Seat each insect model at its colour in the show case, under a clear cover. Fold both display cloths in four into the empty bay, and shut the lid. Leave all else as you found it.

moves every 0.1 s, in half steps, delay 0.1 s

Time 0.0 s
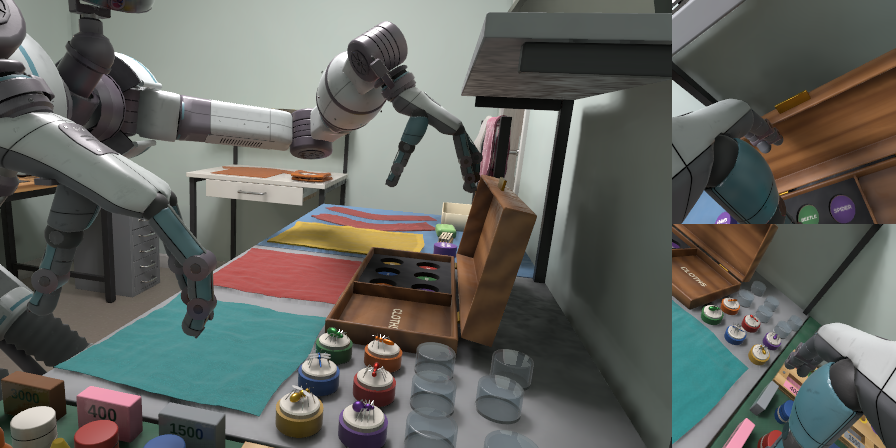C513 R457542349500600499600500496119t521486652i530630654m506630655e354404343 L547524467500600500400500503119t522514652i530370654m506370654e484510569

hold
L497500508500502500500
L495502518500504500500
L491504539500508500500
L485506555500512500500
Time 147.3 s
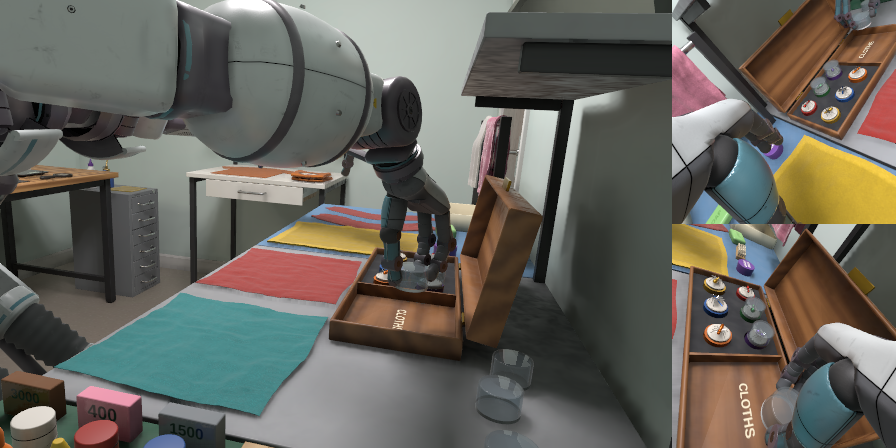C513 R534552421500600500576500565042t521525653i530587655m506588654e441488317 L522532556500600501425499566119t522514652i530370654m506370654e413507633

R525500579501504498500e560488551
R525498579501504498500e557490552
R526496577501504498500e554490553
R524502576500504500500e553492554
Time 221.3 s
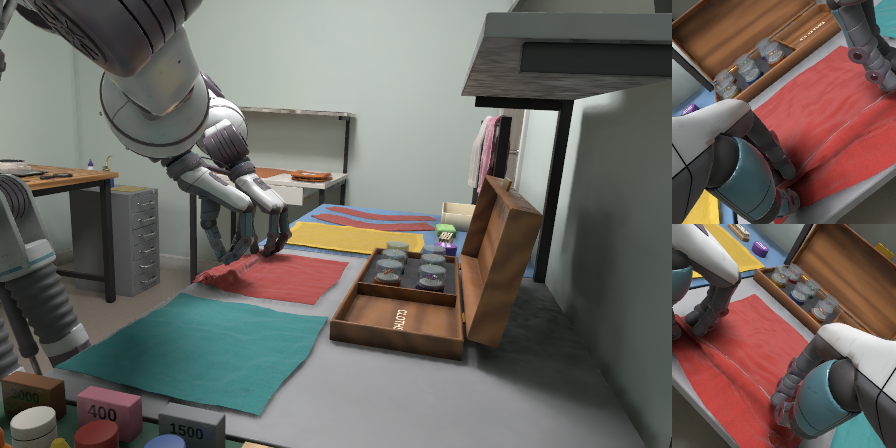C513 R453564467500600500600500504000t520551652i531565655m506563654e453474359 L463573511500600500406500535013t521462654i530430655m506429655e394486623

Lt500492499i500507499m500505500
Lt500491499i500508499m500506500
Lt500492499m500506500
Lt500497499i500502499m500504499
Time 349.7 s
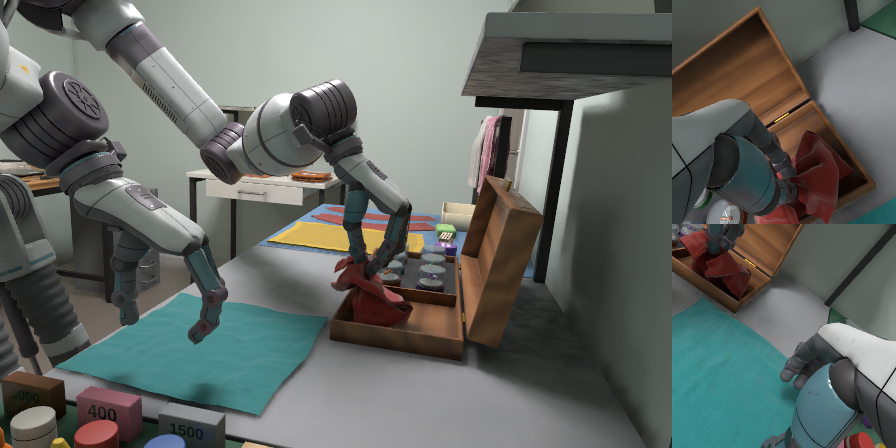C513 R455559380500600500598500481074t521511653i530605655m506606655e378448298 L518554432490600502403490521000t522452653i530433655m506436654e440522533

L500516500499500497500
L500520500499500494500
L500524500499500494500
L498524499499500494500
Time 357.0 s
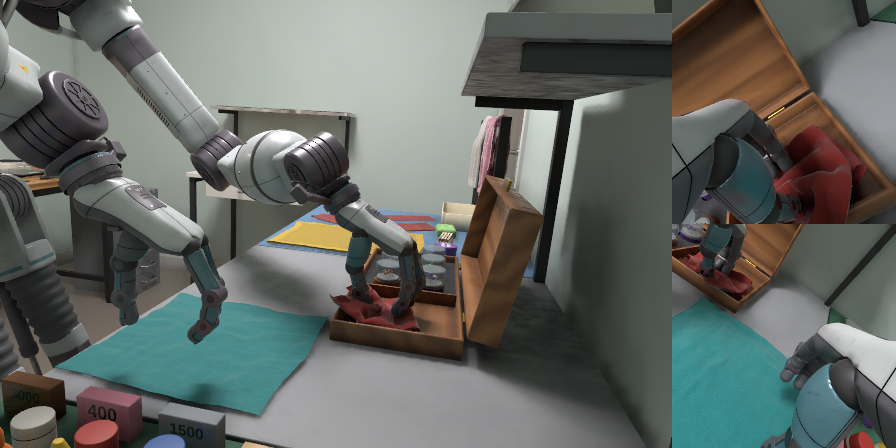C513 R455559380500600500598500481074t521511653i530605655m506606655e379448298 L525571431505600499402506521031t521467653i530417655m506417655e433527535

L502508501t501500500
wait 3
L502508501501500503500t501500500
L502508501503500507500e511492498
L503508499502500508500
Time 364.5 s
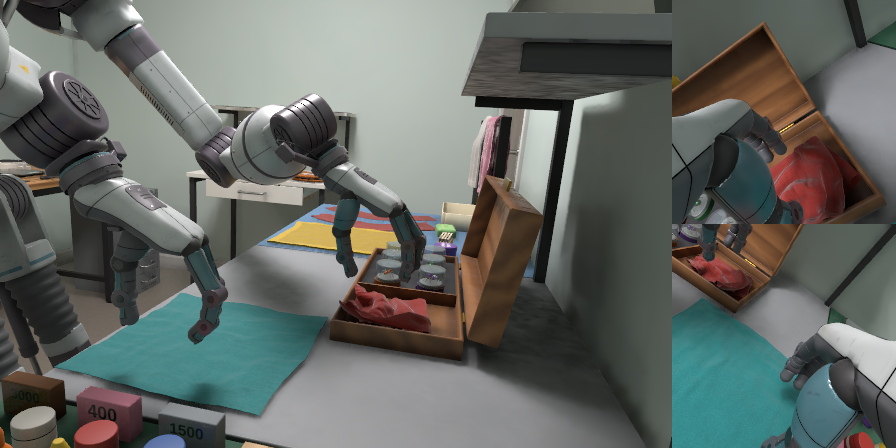C513 R455559380500600500598500481074t521511653i530605655m506606655e379448298 L520557430507600499403507522066t521477653i530391654m506391654e436525537

L517518475497500491500t500504500i500511500m500511500
L514522478t500503500i500511500m500511500e501502488
L511526483499500494500i500510500m500510500
L509528487t500498500i500501500m500500499
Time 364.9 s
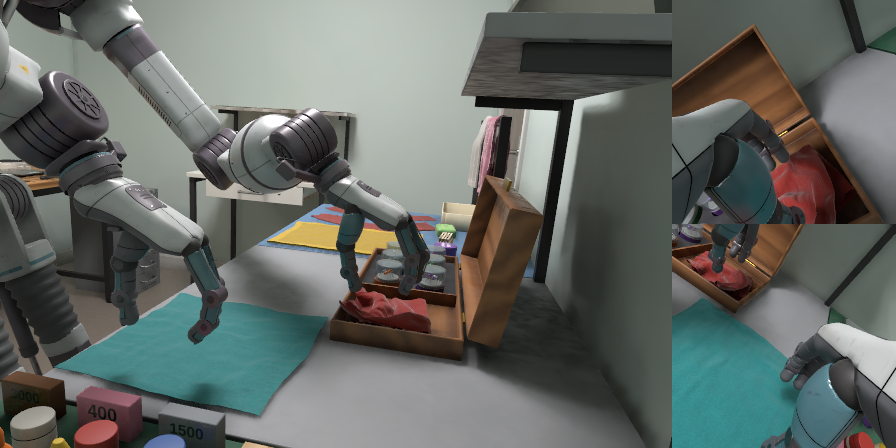C513 R455559380500600500598500481074t521511653i530605655m506606655e379448298 L523561425512599497403512522056t521482653i530405655m506405654e435526533

L507532490t501485498i500506499m500502499
L504532493498500499500t500498500i500503500m500503500
L503532495t500499501i500504501m500504501
L501526496t499499501i500501501m500503501
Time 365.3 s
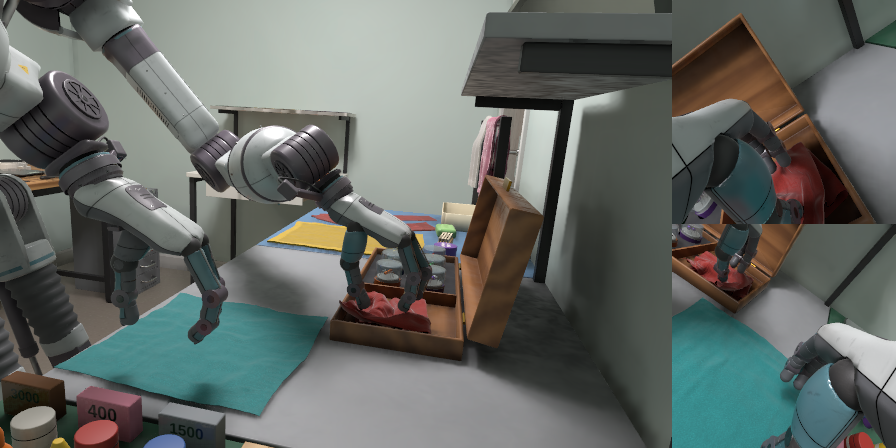C513 R455559380500600500598500481074t521511653i530605655m506606655e378448298 L525567423513599497403514521045t522475653i530411654m506409654e435527531

L501516496t501490499i500506499m500502500
L499508497t502476495i500515496m500507498
Lt502474493i500517495m500509497
Lt501487497i500509498m500507499
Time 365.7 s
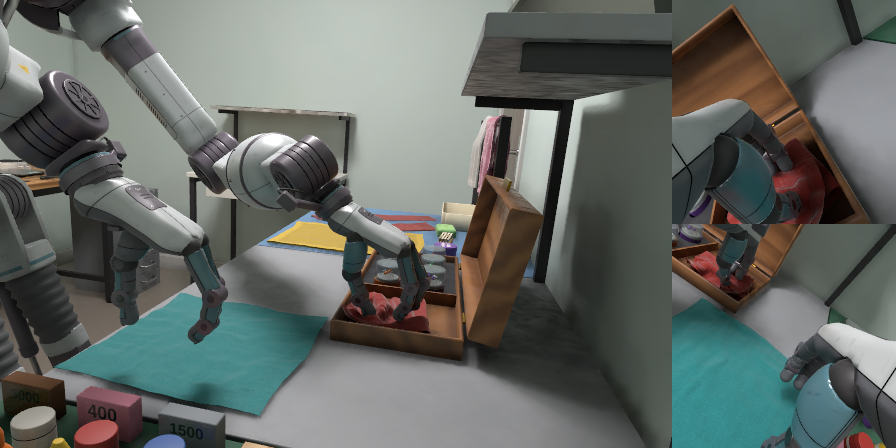C513 R455559380500600500598500481074t521511653i530605655m506606655e378448298 L525570423514599497403514521021t523459651i530422652m506415653e433528530

Lt499501501i500500501
Lt499508503i500496502m500500501
Lt499508503i500497502m500500501
L501500498t499507502i500498501
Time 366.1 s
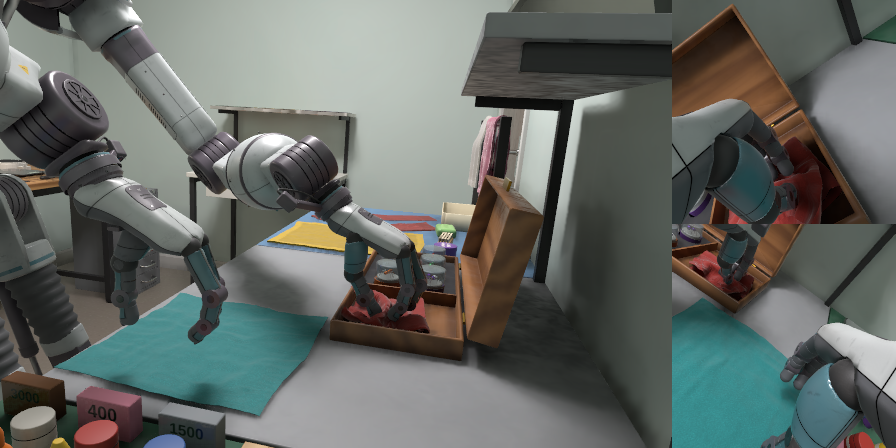C513 R455559380500600500598500481074t521511653i530605655m506606655e378448298 L525570423514599497403514521014t522456650i530425652m506419653e433528530

L501500496i500499501
L500500493t500503501i500499501
L501500488t500502501
L501500484t500502501
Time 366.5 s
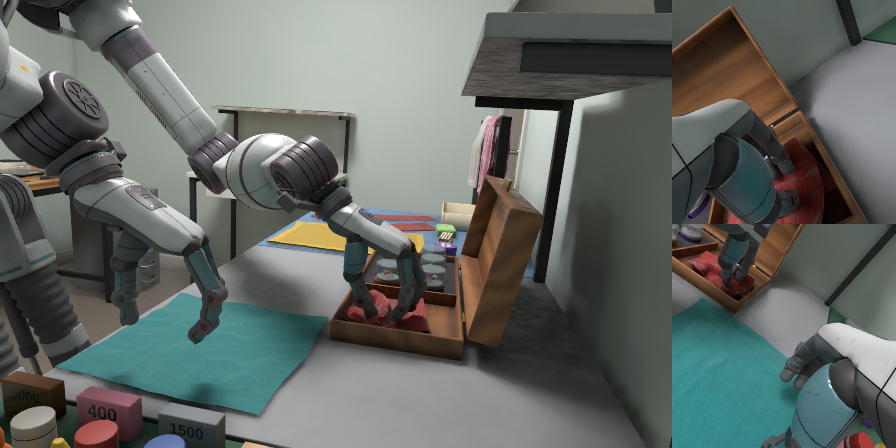C513 R455559380500600500598500481074t521511653i530605655m506606655e378448298 L525570422514599497403514521021t521462652i530423654m506419654e433528529

L500500478
L500500478
L500500478e508494484
L502500479
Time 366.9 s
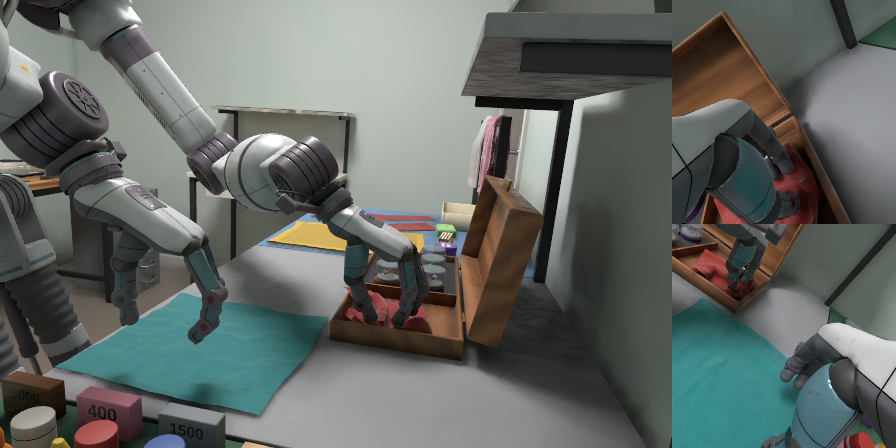C513 R455559380500600500598500481074t521511653i530605655m506606655e379448298 L525570418514599497403514521022t521464653i530422654m506419654e434528526

L501500484i500499500
L499500487m500500501
hold
hold
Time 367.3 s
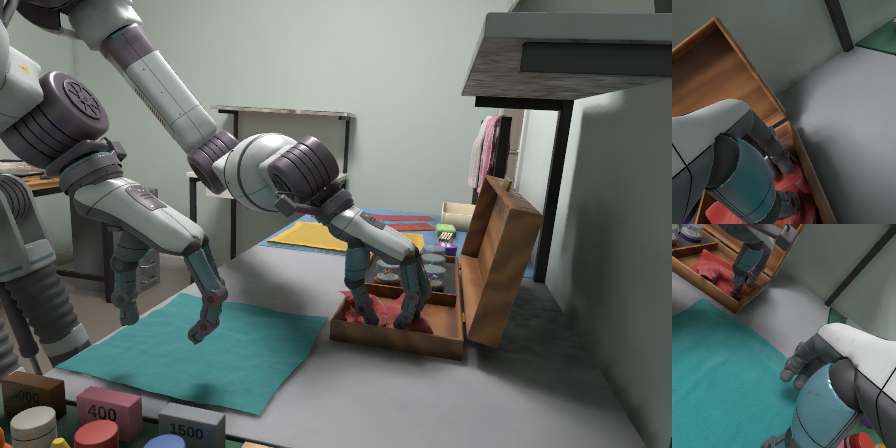C513 R455559380500600500598500481074t521511653i530605655m506606655e379448298 L525570414514599497403514521023t521464653i530422654m506419654e435527523

Lm500501500
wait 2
L500492500t500501500i500499500m500499500
L500482500t500508500i500492500m500492500
L500466500t500515500i500484500m500485500
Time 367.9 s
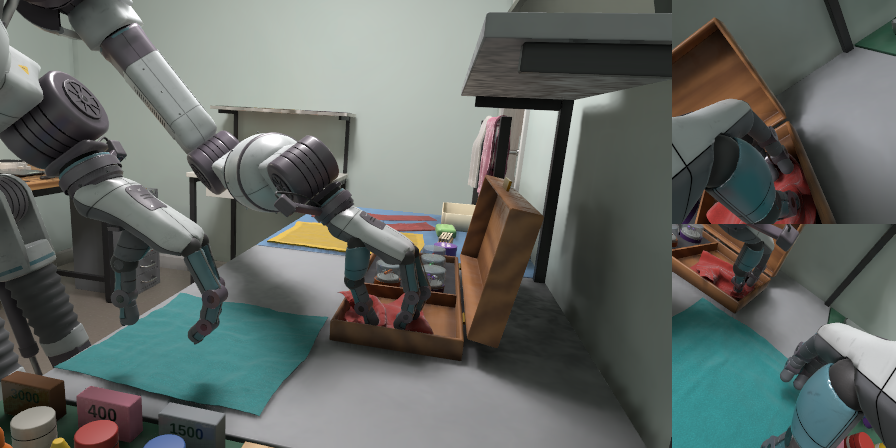C513 R455559380500600500598500481074t521511653i530605655m506606655e378448298 L525570414514599497403514521023t521464653i530421654m506420655e435527523

L499458502t500516500i500483500m500484500
L497456508
L492462519501500503500
L485470531501500506500
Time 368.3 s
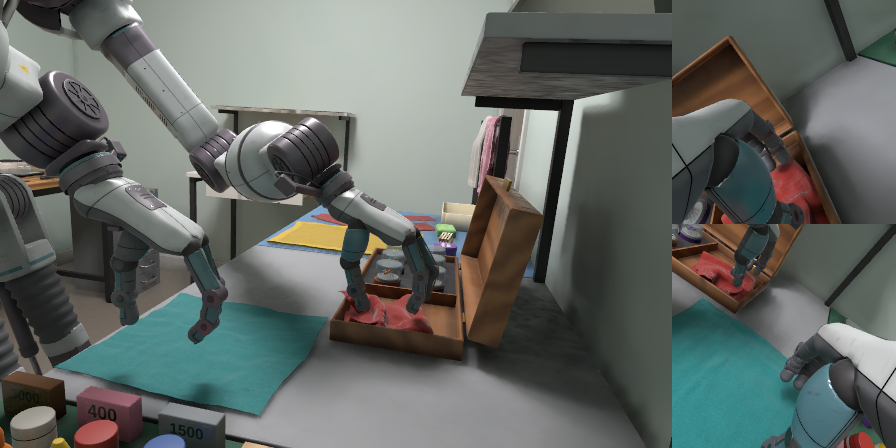C513 R455559380500600500598500481074t521511653i530605655m506606655e378448298 L525562415514599497403514521057t521480653i530403654m506403655e436526523

L479474539503500507500e503494535
L477480542503500507500e502494540
L477480545502500508500
L477482545502500508500
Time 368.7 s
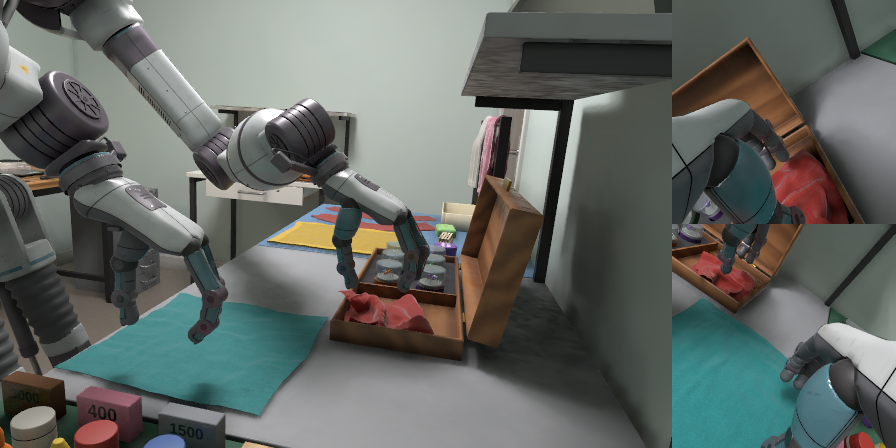C513 R455559380500600500598500481074t521511653i530605655m506606655e378448298 L521557422511599498403511522060t521482653i530402654m506402655e437525530

L477480545502500508500
L479480543502500508500
L477482545502500508500
L477482542503500507500
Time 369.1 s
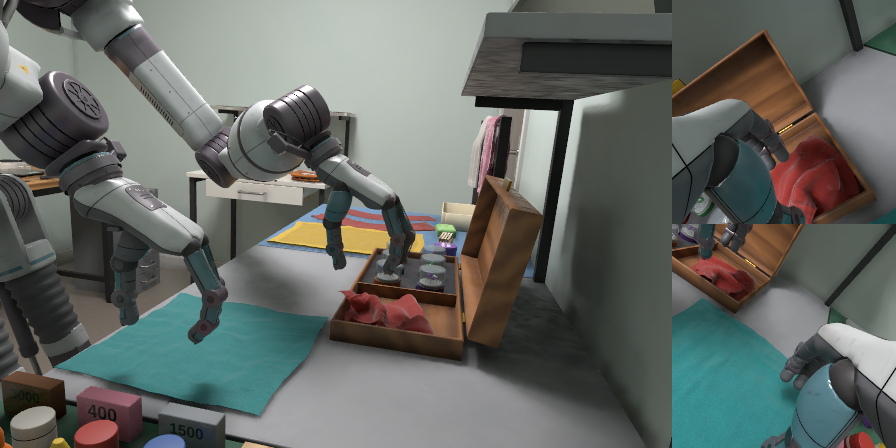C513 R455559380500600500598500481074t521511653i530605655m506606655e378448298 L516553431505600499402505521060t521482653i530402654m506402655e435525538

L481484540503500507500
L485486531
L490492522502500504500
L493496510
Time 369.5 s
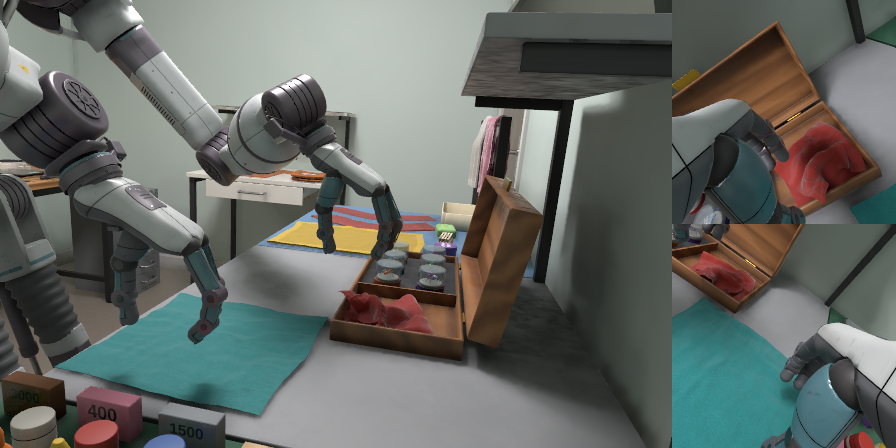C513 R455559380500600500598500481074t521511653i530605655m506606655e378448298 L512549439502600499402502522060t521482653i530402654m506402655e434525544

hold
L500500500
hold
hold
L502502497500496500500t500495500i500503500m500504500
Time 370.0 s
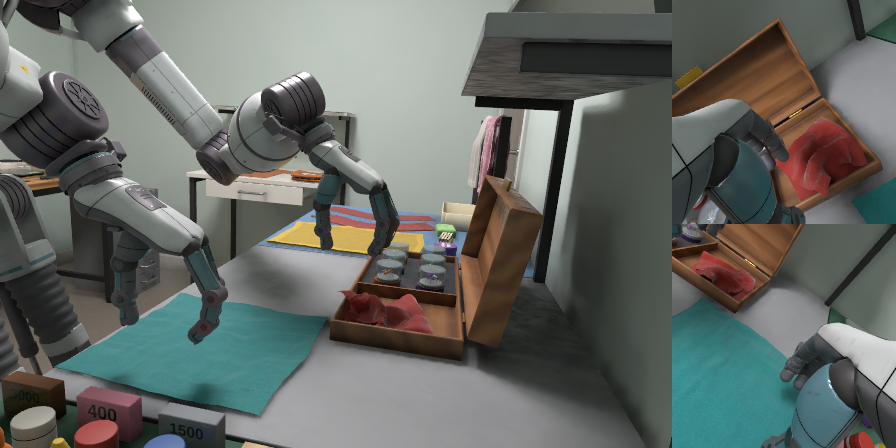C513 R455559380500600500598500481074t521511653i530605655m506606655e379448298 L511549440500600500402500522060t521482653i530402654m506402655e434525545

L506506492500490500500t500491500i500507500m500507500
L510512485500484500500t500489500i500510500m500510500e502504475
L514514483499478497500t500491500i500510500m500506500e503506466
L518516481499474497500t500497500i500504500m500505500
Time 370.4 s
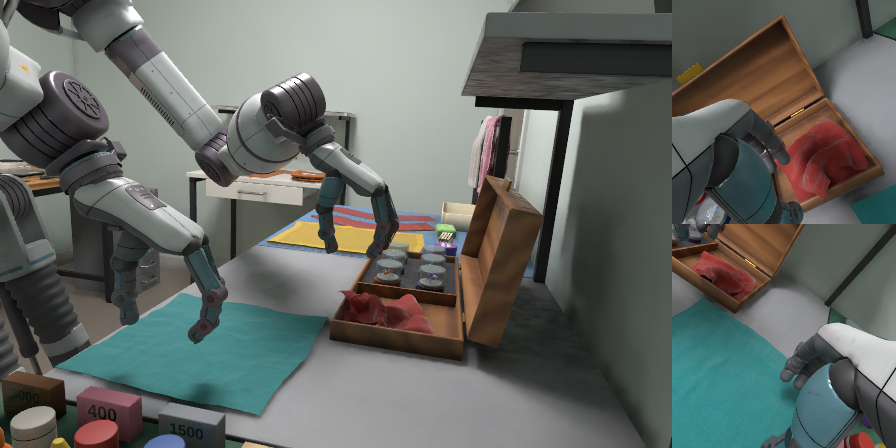C513 R455559380500600500598500481074t521511653i530605655m506606655e379448298 L512550439500600500401500516045t521474653i530409654m506409655e434526542

L516518479499472497500t500498500i500503500m500504500
L519518479502472497500t500498500i500502500m500502500
L517518478502472497500t501487497i500509498m500505498
L517518478501472496500t500499500i500501500m500501500
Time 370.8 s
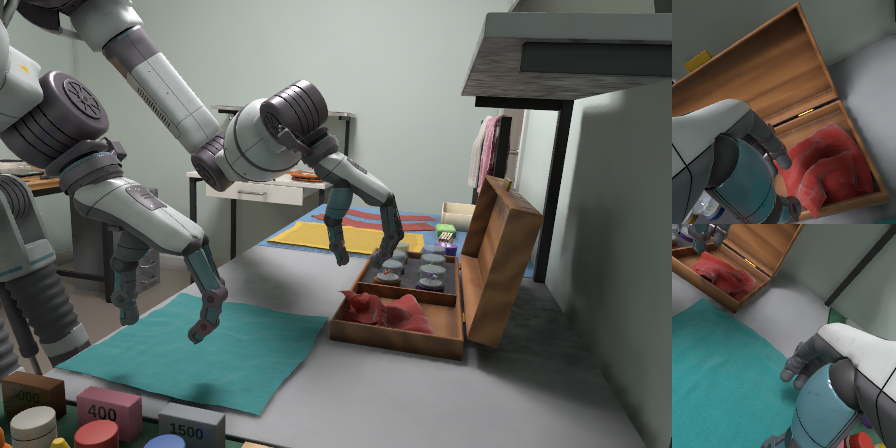C513 R455559380500600500598500481074t521511653i530605655m506606655e378448298 L515553435502600500400502497034t521469653i530415654m506414655e434527533

L517518478501470496500t501494499i500504500m500503500
L516518479502470497500t500506501i500496501m500499501
L516518479501472498500t500504501
L514524486500478500500e502496461
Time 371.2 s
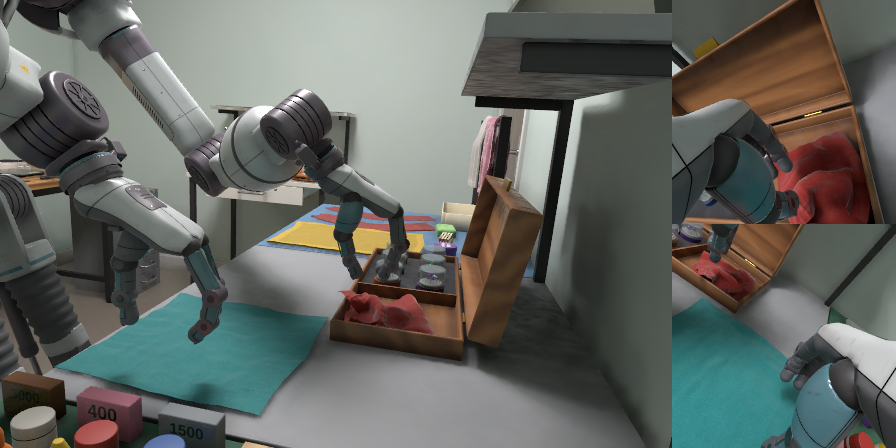C513 R455559380500600500598500481074t521511653i530605655m506606655e379448298 L519557431504600501403504477025t522464652i530419654m506417654e433528521

L513530492499482502500
L511536498498486503500
L509540501498490503500
L506540502499494504500
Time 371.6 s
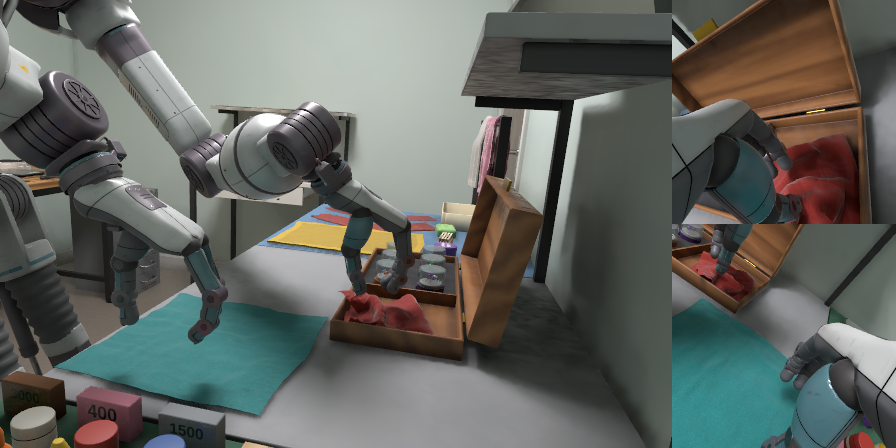C513 R455559380500600500598500481074t521511653i530605655m506606655e379448298 L522563429502600501407503464032t521468653i530416654m506416655e433528514

L504536501498496506500
L503528502
L503520502498498503500
L502514501
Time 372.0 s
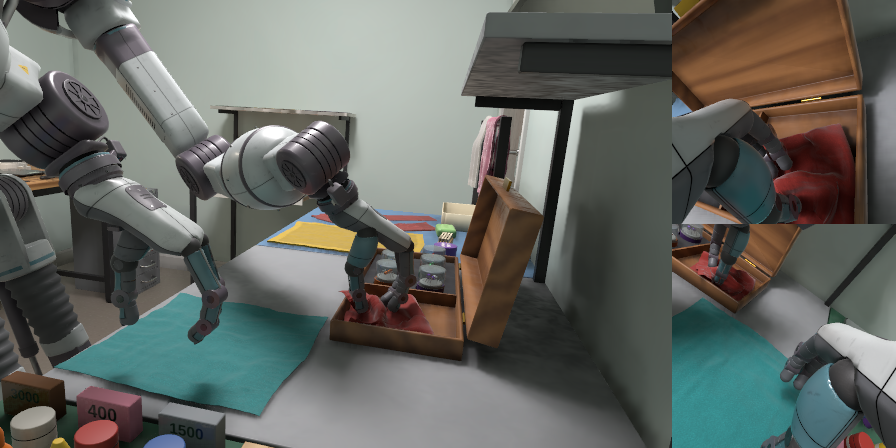C513 R455559380500600500598500481074t521511653i530605655m506606655e379448298 L523570429499600500408499461032t521468653i530416654m506416655e432529512

L500510500499500502500
L500508500
L500510500
hold
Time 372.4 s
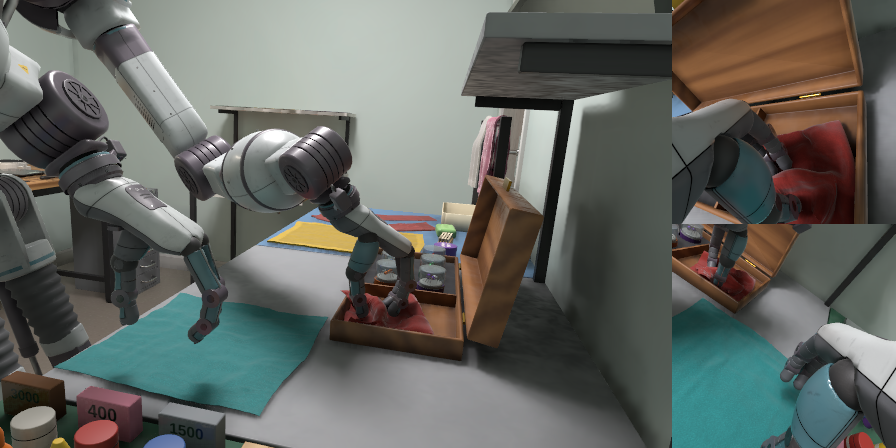C513 R455559380500600500598500481074t521511653i530605655m506606655e379448298 L523571429498600499408498460032t521468653i530416654m506416655e431529512

hold
hold
Li500491500m500491500
Li500483502m500487501
Li500483502m500486502
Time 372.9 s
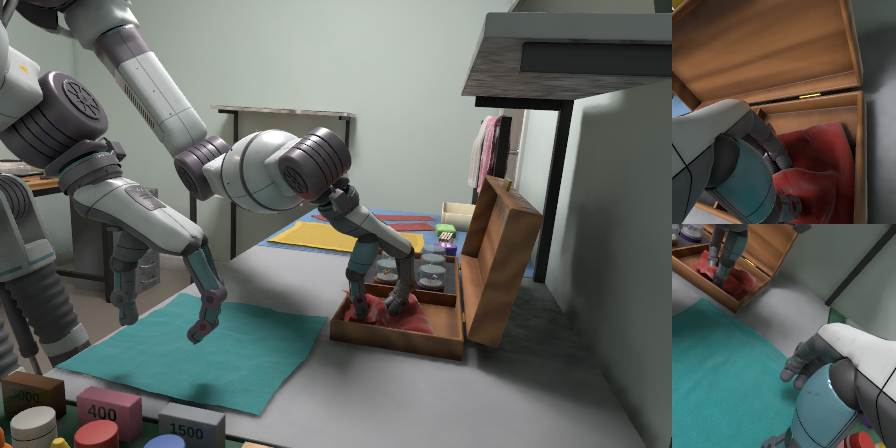C513 R455559380500600500598500481074t521511653i530605655m506606655e379448298 L523572429498600499408498460035t521468653i530414654m506412654e431529512

Li500483501m500485501
Li500482500m500486500
Li500482500m500486500
Li500485500m500488500
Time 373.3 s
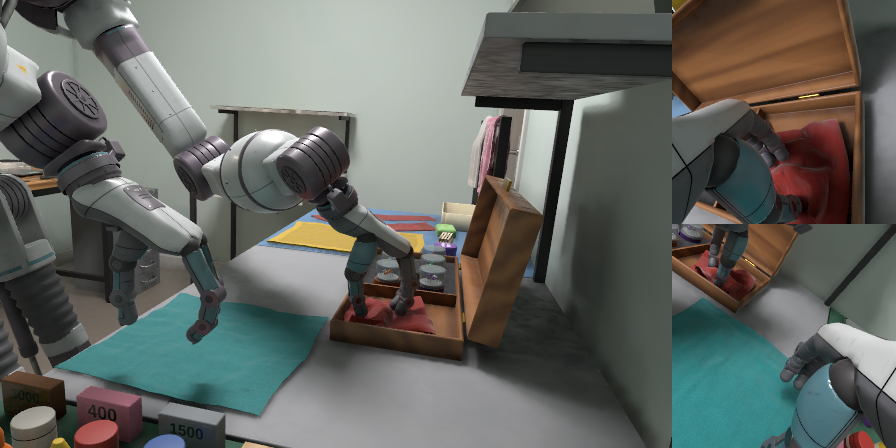C513 R455559380500600500598500481074t521511653i530605655m506606655e378448298 L523571429499600499408499460051t521468653i529398655m506395655e431530512

hold
hold
Lm500497500
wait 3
Li500497501m500488500
